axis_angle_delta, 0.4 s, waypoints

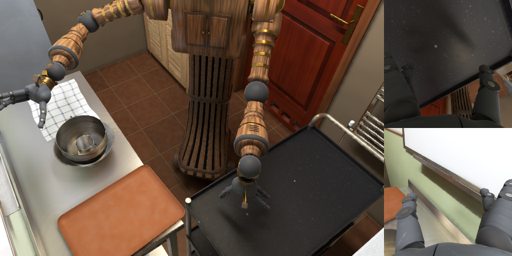R 671 -584 343, 99 -9 -5, -6 -93 36, 126, tips 0 -76 145, 23 103 129, 0 74 147, -23 103 129. L 699 236 62, 0 0 -100, 0 -100 0, 126, tips 0 76 145, 23 -103 129, 0 -74 147, -23 -103 129. Camera 1288 154 1180, -62 -12 -77, -19 98 0

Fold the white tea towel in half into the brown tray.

right position: 0.1 -1.6 -1.9; rotation: 0.86 0.04 -0.51 12.1; thumb: 0.0 0.0 0.0; index: 0.0 0.0 0.0; middle: 0.0 0.0 0.0; ring: 0.0 0.0 0.0
left position: 0.0 0.0 0.0; thumb: 0.0 0.0 0.0; index: 0.0 0.0 0.0; ring: 0.0 0.0 0.0
